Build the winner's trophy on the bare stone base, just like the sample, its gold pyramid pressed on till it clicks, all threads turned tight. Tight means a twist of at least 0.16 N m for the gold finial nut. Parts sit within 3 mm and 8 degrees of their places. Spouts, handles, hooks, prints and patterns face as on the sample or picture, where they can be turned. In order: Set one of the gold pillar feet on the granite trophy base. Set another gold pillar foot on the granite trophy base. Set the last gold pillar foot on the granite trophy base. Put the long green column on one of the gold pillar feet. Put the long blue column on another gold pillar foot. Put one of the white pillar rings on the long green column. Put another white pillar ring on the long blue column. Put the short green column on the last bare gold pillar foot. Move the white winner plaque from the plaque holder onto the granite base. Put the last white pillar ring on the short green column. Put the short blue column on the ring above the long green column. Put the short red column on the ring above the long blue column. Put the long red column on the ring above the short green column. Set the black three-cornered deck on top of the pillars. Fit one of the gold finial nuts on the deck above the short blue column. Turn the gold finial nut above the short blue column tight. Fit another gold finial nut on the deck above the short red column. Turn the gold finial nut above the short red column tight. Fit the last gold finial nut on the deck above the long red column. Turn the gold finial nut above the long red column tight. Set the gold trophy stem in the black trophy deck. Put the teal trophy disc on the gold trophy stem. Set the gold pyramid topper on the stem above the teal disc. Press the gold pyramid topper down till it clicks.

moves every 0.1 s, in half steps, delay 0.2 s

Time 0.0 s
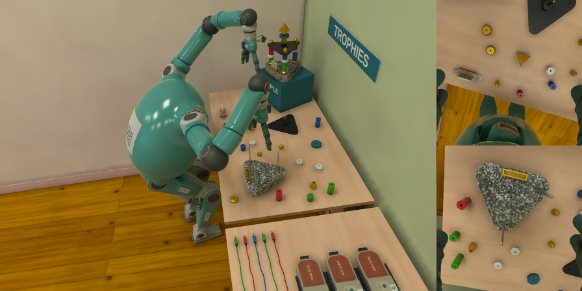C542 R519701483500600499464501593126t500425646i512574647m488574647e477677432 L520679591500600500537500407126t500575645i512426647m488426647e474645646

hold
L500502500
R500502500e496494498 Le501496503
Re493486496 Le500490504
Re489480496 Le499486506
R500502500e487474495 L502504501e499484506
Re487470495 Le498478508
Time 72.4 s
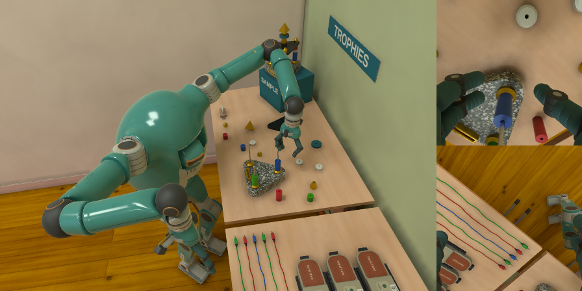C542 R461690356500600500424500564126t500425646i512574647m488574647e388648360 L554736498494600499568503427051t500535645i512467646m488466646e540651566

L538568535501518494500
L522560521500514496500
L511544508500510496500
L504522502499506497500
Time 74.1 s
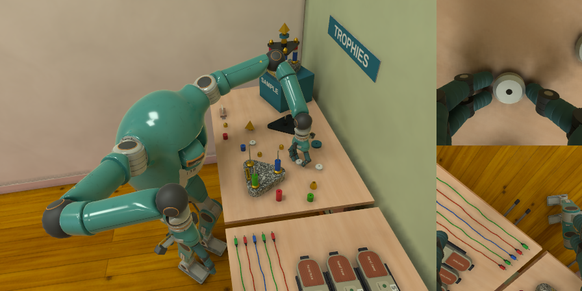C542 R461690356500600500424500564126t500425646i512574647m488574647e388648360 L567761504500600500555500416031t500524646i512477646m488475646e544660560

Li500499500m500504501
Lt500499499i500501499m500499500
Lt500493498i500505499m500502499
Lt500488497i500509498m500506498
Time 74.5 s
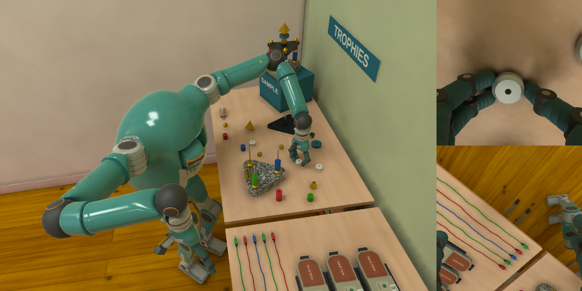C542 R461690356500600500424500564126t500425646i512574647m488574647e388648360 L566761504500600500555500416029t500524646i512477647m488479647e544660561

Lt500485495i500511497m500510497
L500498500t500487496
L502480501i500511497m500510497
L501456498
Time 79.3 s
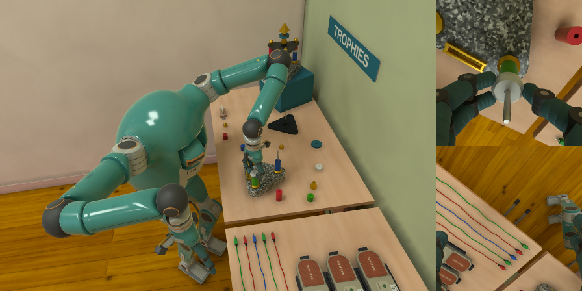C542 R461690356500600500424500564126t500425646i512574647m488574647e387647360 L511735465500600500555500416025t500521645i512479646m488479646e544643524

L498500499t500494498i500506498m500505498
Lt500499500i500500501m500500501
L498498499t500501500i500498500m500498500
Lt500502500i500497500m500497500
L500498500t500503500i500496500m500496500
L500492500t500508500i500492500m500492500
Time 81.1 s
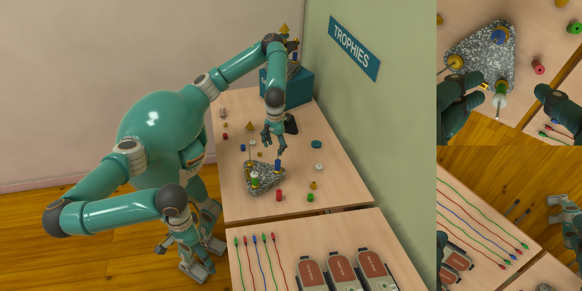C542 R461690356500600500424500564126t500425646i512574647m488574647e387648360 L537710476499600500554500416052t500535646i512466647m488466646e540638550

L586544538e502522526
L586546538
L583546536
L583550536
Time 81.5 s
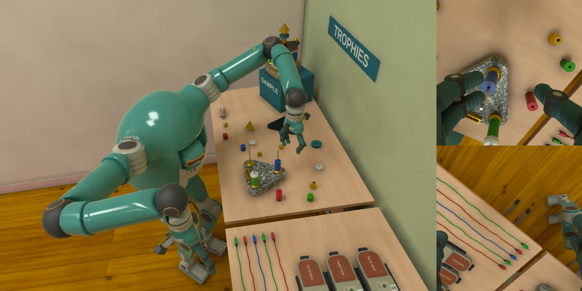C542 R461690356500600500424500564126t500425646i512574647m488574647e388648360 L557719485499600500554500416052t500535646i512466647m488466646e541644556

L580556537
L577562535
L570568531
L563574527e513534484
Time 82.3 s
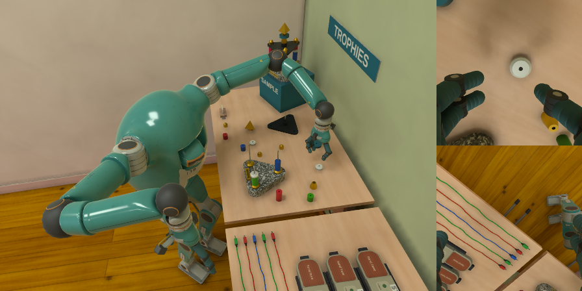C542 R461691356500600500424500564126t500425646i512574647m488574647e388648360 L586749497499600500555500416052t500535646i512466647m488466646e546659552

L502522501
L498508499
hold
hold
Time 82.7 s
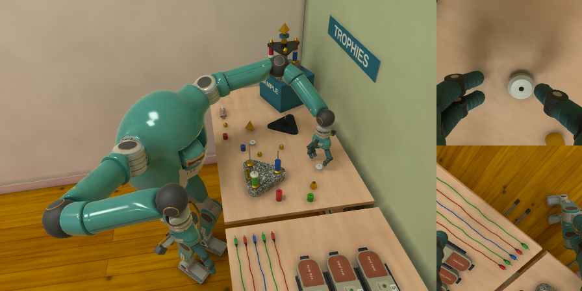C542 R461690356500600500424500564126t500425646i512574647m488574647e388648360 L587754498500600500554500416052t500535646i512466647m488466646e547662551

L501508485t500495500i500504500m500504500
L502520471i500505500m500505500
L500530475t500495500i500505500
L500532488t500494500i500505500m500505500
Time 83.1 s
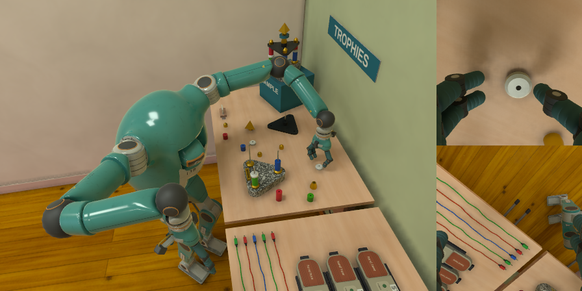C542 R461690356500600500424500565126t500425646i512574647m488574647e388648360 L587757495500600500555500416046t500532646i512468647m488469646e548664548

L499520497t500494500i500505500m500505500
Lt500494500i500505500m500505500
Lt500494500i500505500m500505500
Lt500494500i500505500m500505500
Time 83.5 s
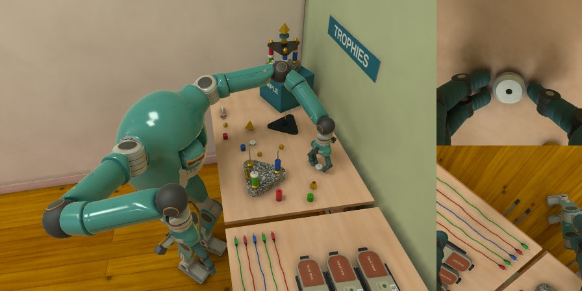C542 R461690356500600500424500564126t500425646i512574647m488574647e388648360 L587761493500600500555500416034t500526646i512474647m488475646e548666546

Lt500494500i500505500m500505500
Lt500499500i500501500m500505500
Lt500496498i500503499m500502499
Lt500491497i500506498m500505499
Lt500485495i500510497m500508497
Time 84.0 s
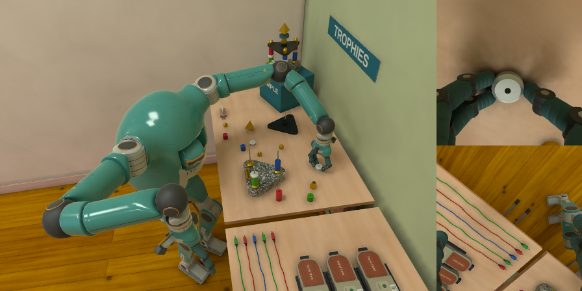C542 R461690356500600500424500564126t500425646i512574647m488574647e388648360 L587761493500600499555499416028t500523646i512477647m488479647e548666546

Lt500485495i500510497m500509497
L500498500i500511497m500510497
L500480500
L498458499
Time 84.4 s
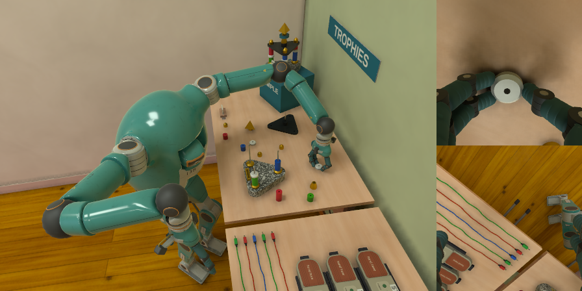C542 R461690356500600500424500564126t500425646i512574647m488574647e388648360 L587761493500600500555500416025t500521645i512478647m488479646e548666546

L484432496
L465418492
L446416486e485446524
L429420484
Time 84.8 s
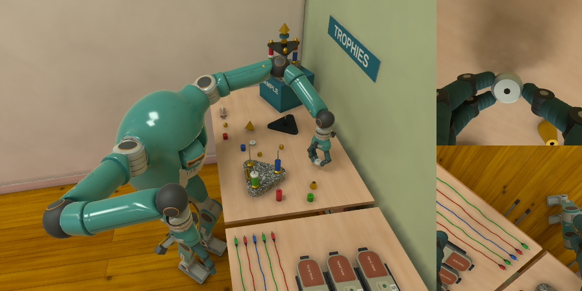C542 R461690356500600500424500564126t500425646i512574647m488574647e388648360 L583747492500600500555500416025t500521645i512478647m488479646e547659550

L421424482
L418430483
L418428480
L418430480
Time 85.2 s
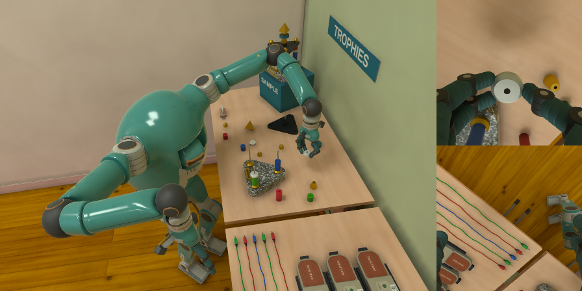C542 R461690356500600500424500565126t500425646i512574647m488574647e388648360 L566731489500600500555499416025t500521645i512478647m488479646e543649556

L415432481
L415436481e487466499
L415448481e489466492
L418466483
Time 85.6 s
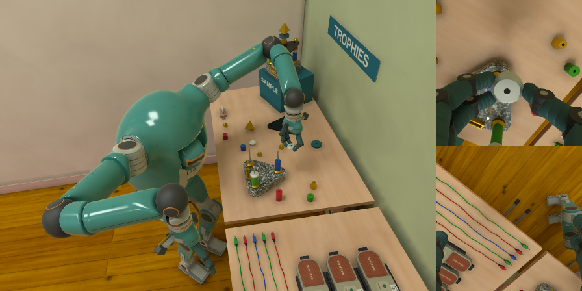C542 R461690356500600500424500564126t500425646i512574647m488574647e388648360 L547716485500600499555499416025t500521645i512478647m488479646e539641558

L441496486
L468520492
L488520498
hold
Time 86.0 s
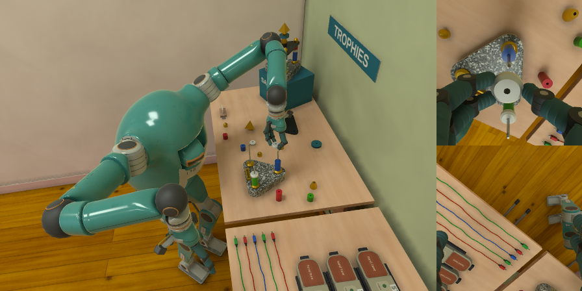C542 R461690356500600500424500564126t500425646i512574647m488574647e388648360 L534713482500600500555500416025t500521645i512478647m488479646e539638555

hold
hold
L511504504
L522510510
L522514510
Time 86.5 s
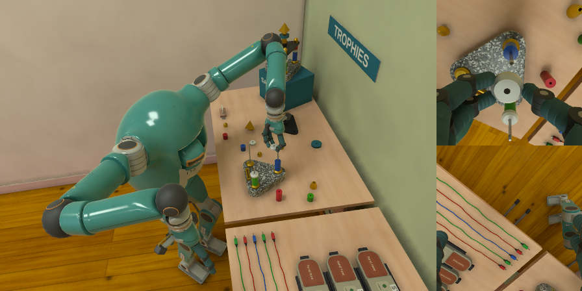C542 R461690356500600500424500564126t500425646i512574647m488574647e387648360 L534714482500600500554500416025t500521645i512478647m488479646e539639555

L515514506
L508514502
L502512501
L500510500
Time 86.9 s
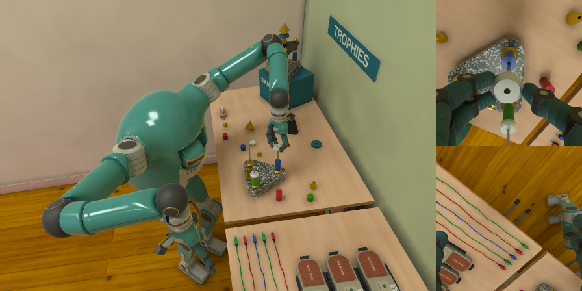C542 R461690356500600500424500564126t500425646i512574647m488574647e387648360 L538717484499600500554500416025t500521645i512478647m488479646e540641556

L500510500
L500510500
L500510500
L500506500
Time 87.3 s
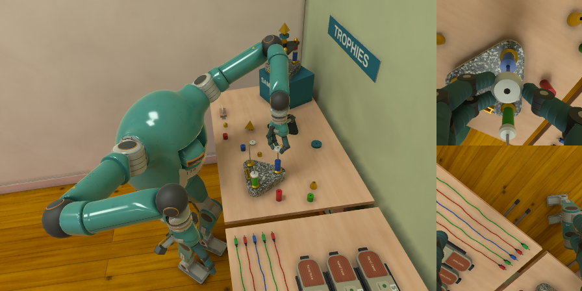C542 R461690356500600500424500564126t500425646i512574647m488574647e387648360 L538720484500600500554500416025t500521645i512478647m488479646e540642556

hold
hold
L500516500
L500534500
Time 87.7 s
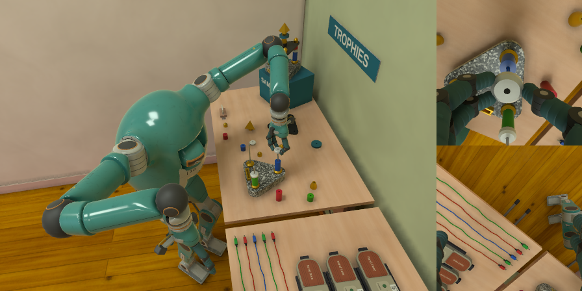C542 R461690356500600500424500564126t500425646i512574647m488574647e388648360 L538721484500600500554500416025t500521645i512478647m488479646e540642556

L500548500e508512489
L500554500e509514487
L500544500e508514489
L499532502
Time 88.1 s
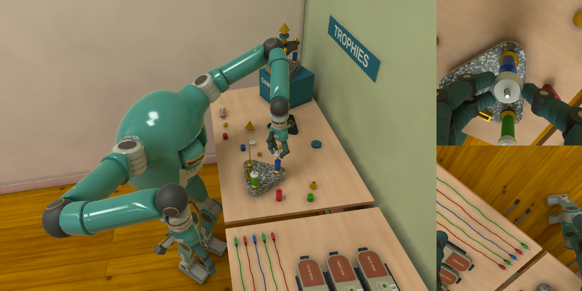C542 R461690356500600500424500564126t500425646i512574647m488574647e387647360 L538729484500600500554500416025t500521645i512478647m488479646e542645553

L500516500
hold
L500500500
hold
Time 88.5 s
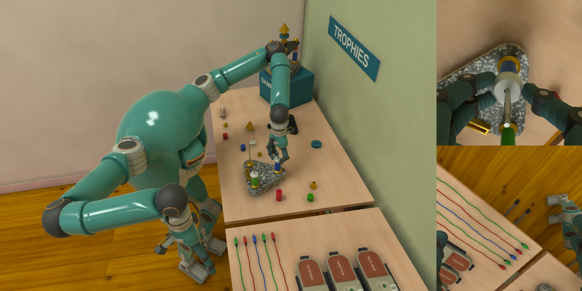C542 R461690356500600500424500564126t500425646i512574647m488574647e387647360 L538735484500600500554500416025t500521645i512478647m488479646e543647552

Lt500490497i500508498m500508498
L500498500t500497499i500503499m500503499
Lt500501500i500499500m500499500
L500498500t500502500i500498500m500498500
L500498500t500503500i500497500m500497500
L500496500t500504500i500496500m500496500
L500492500t500508500i500493500m500493500
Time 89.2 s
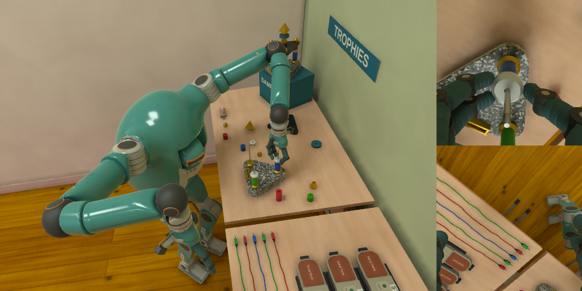C542 R461690356500600500424500564126t500425646i512574647m488574647e387647360 L538734484500600500555500416029t500523646i512476647m488477647e543647552

L500478500t500506500i500495500
L501458498
L506432494
L516418484
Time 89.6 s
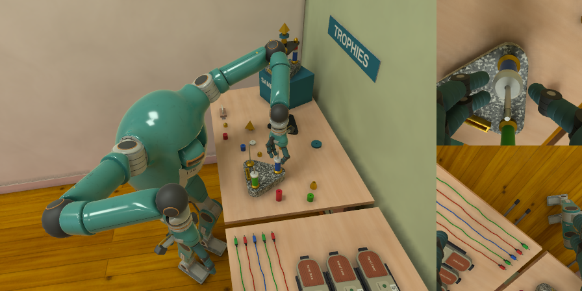C542 R461690356500600500424500564126t500425646i512574647m488574647e387647360 L538731484500600500555500416043t500530646i512470647m488471647e542645554

L537430466
L555458446e506482448
L566500434
L569536433
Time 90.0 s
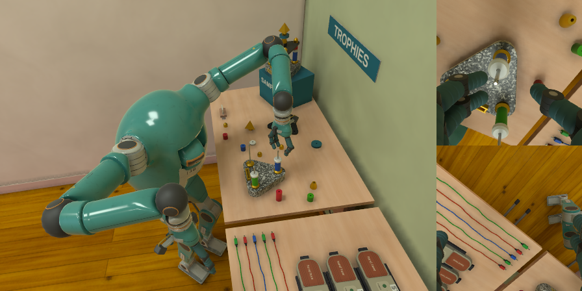C542 R461690356500600500424500565126t500425646i512574647m488574647e387647360 L544715479500600500555500416044t500531646i512470647m488470647e541640549

L565558435
L560568441
L553580449
L547588455
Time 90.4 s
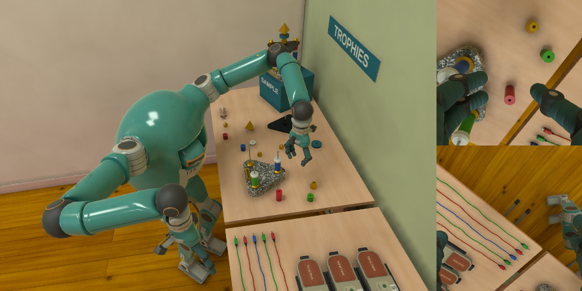C542 R461690356500600500424500564126t500425646i512574647m488574647e388648360 L558723464499600500554501416044t500531646i512470647m488470647e545647533

L535590465
L524588477
L513572489e502536471
L505550496e501522482
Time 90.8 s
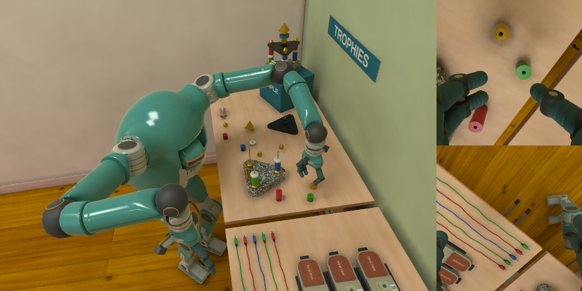C542 R461690356500600500424500564126t500425646i512574647m488574647e388648360 L567742455499600500554501416044t500531646i512470647m488470647e547660521

L501524498
hold
L500500500
hold
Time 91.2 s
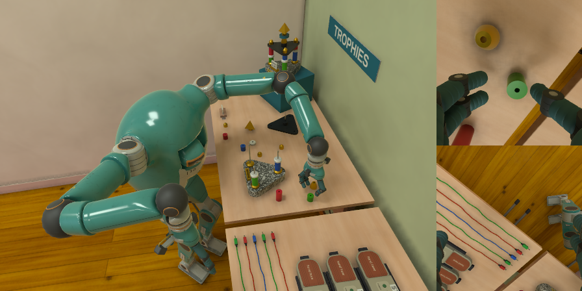C542 R461690356500600500424500564126t500425646i512574647m488574647e387648360 L569751454500600500554500416044t500531646i512470647m488470647e547663519

L498502499t500495500i500505500m500504500
L496506491t500494500i500506500m500505500
L493512483t500494500m500505500
L494522481t500494500i500506500m500505500
L497530485t500494500i500506500m500505500
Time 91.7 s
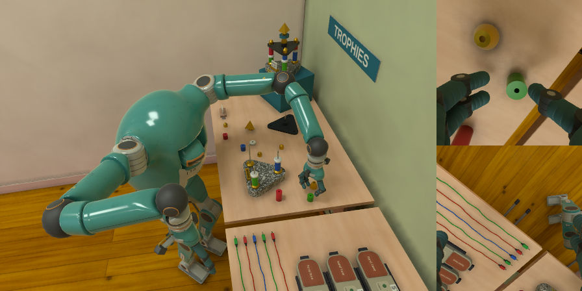C542 R461690356500600500424500565126t500425646i512574647m488574647e387648360 L568752452500600500554500416035t500526646i512474647m488474647e547664517

L499530493t500494500i500506500m500505500
L500524500t500494500i500506500m500505500
L499512502t500494500i500506500m500505500
Lt500499500i500501500m500505500
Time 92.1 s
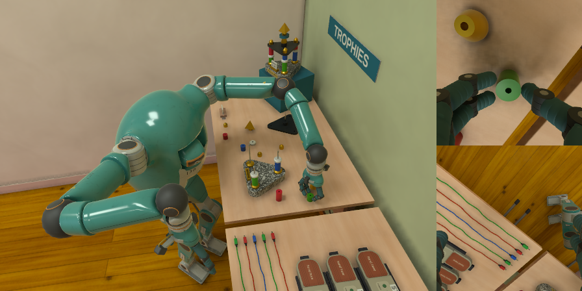C542 R461690356500600500424500564126t500425646i512574647m488574647e388648360 L567758450500600500555500416022t500519646i512480647m488479647e547668514

Lt500497499i500503499m500502500
Lt500492496i500507497m500505498
L500504500t500487495i500510497m500508497
Lt500486494i500511496m500509496
L500500500
L496484500
L492464498t500487495
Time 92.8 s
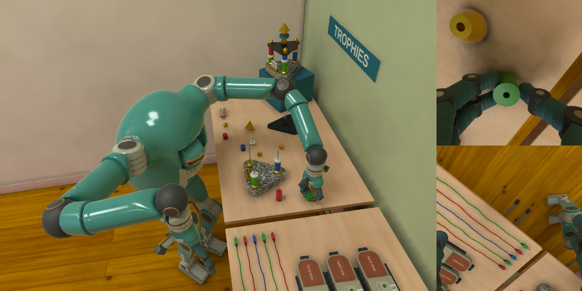C542 R461690356500600500424500564126t500425646i512574647m488574647e388648360 L567759450500600500555500416017t500517645i512482647m488482646e547668514

L479440493
L463428489
L450422484
L442422482
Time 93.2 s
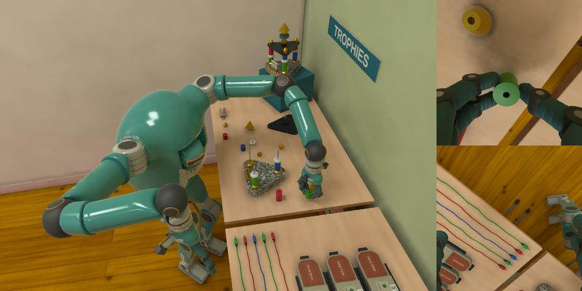C542 R461690356500600500424500564126t500425646i512574647m488574647e387648360 L564749449500600500555500416017t500517645i512482647m488482646e546661516

L437422481502498501500
L435420481e484444496
L437422481500500500500
L439424482
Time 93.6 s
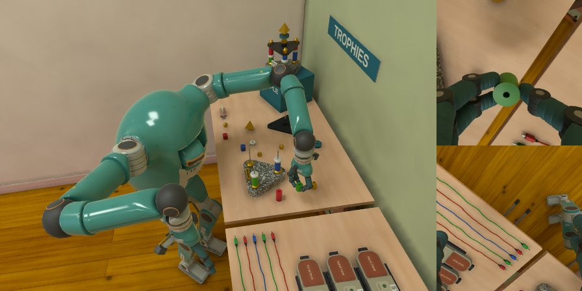C542 R461690356500600500424500565126t500425646i512574647m488574647e388648360 L551732445500600500555500417017t500517645i512482647m488482646e544649516

L442428482
L448434483
L459450487
L473466492
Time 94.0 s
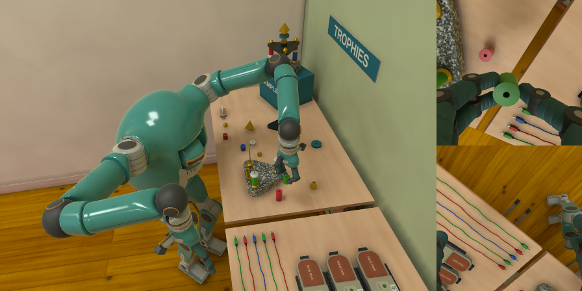C542 R461690356500600500424500564126t500425646i512574647m488574647e388648360 L537716441500600500555500416017t500517645i512482647m488482646e540640514

L486484497
hold
hold
hold
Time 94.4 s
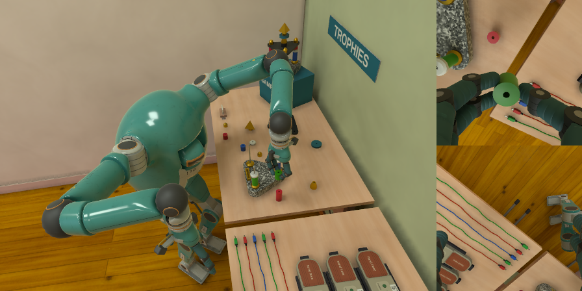C542 R461690356500600500424500564126t500425646i512574647m488574647e388648360 L532709440500600500555500416017t500517645i512482647m488482646e539638513

B499499503
B497496511
B494491523
B491486536
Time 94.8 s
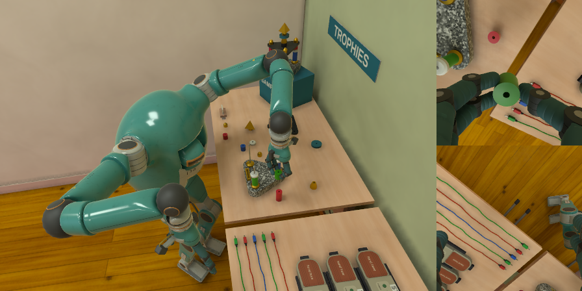C542 R462690356500600500423500563126t500425646i512574647m488574647e389648359 L532709441500600500556500417017t500517645i512482647m488482646e538638514

B488483546
B486479556
B485476563
B484474569
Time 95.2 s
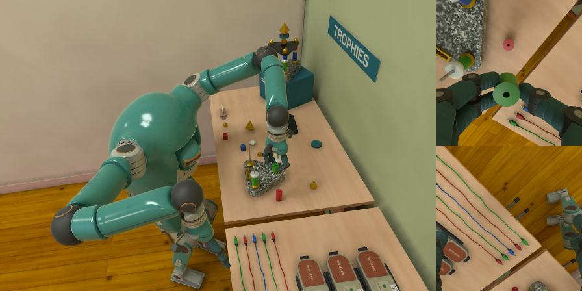C542 R472690359500600500415500552126t500425646i512574647m488574647e399648352 L530709453500600500567500426017t500517645i512482647m488482646e526638526

B483472573
B482471575
B482472575
B483473573
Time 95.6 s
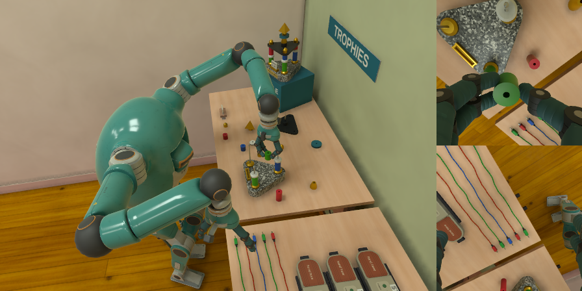C542 R488690367499600500405500532126t500425646i512574647m488574647e418648344 L524709471500600500582500442017t500517645i512482647m488482646e504638542

B484474569
B485476563
B487479555
B489483546
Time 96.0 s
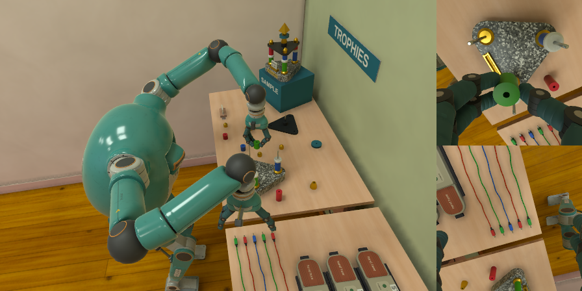C542 R501690378500600500401500511126t500425646i512574647m488574647e438648341 L514709487500600500592500461017t500517645i512482647m488482646e480638552

B491487535
B494492523
B497496511
hold
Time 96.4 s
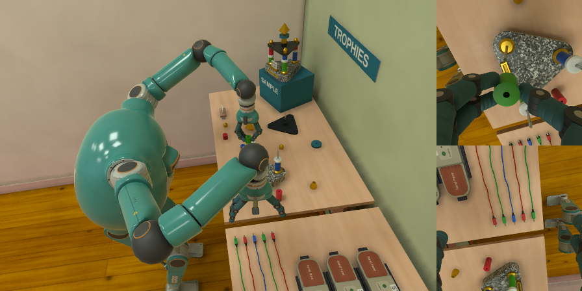C542 R507690384500600500400500500126t500425646i512574647m488574647e449648341 L508709495500600500596500471017t500517645i512482647m488482646e466638555

hold
hold
hold
L498506495500502500500
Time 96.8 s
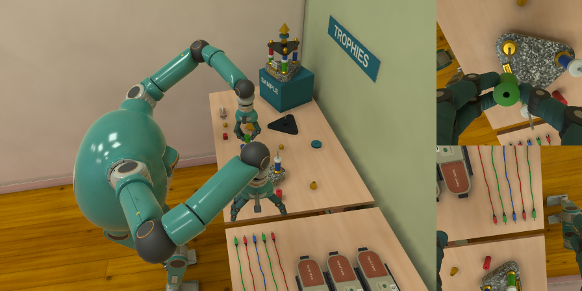C542 R508690385500600500400500500126t500425646i512574647m488574647e449648341 L508709495500600500596500472017t500517645i512482647m488482646e466638555

L500512488500504500500
L501514487500504500500
L501512489500504500500
L501506494
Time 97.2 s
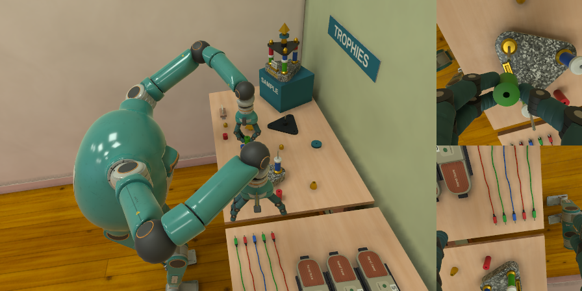C542 R508690385500600500400500500126t500425646i512574647m488574647e449648341 L508711493500600500595500470017t500517645i512482647m488482646e467639554

hold
hold
L503504515
L507510529
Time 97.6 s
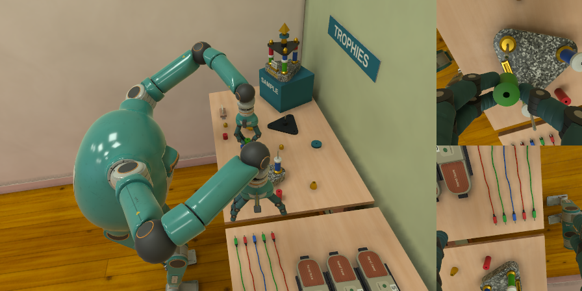C542 R508690385500600500400500500126t500425646i512574647m488574647e449648341 L508712492500600500595500469017t500517645i512482647m488482646e467639553

L506514531
L505514523
L502514513501500498500
L501512503
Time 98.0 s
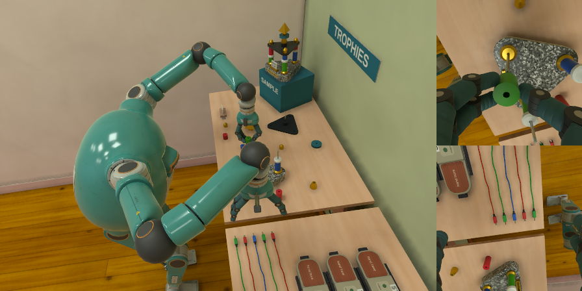C542 R508690385500600500400500500126t500425646i512574647m488574647e449648341 L509715498500600500595500469017t500517645i512482647m488482646e466641557

L500512500
L500512500
L500510500
L500508500
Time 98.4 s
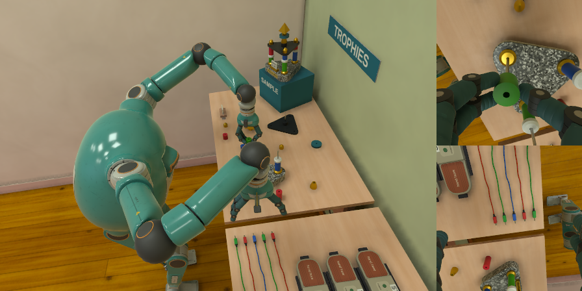C542 R508690385500600500400500500126t500425646i512574647m488574647e449648341 L509717499501600500595499469017t500517645i512482647m488482646e466642557

L500506500
hold
hold
hold
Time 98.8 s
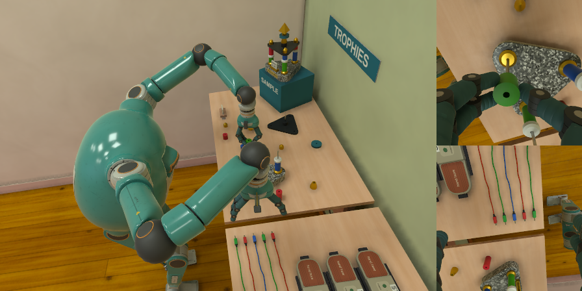C542 R508690385500600500400500500126t500425646i512574647m488574647e449648341 L509719499501600500595499469017t500517645i512482647m488482646e467643557

L500520500
L500542500499500502500
L500558500494500503500
L501562503484500505500
L500558504476500507500
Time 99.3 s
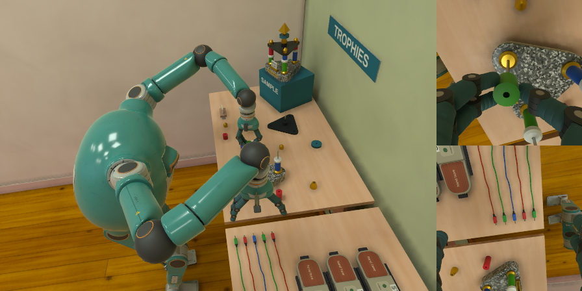C542 R508690385500600500400500500126t500425646i512574647m488574647e449648341 L509725498500600499595500469017t500517645i512482647m488482646e468647558

L500550504467500510500
L500548504465500510500
L500548504465500510500e491556534
L500544504476500507500
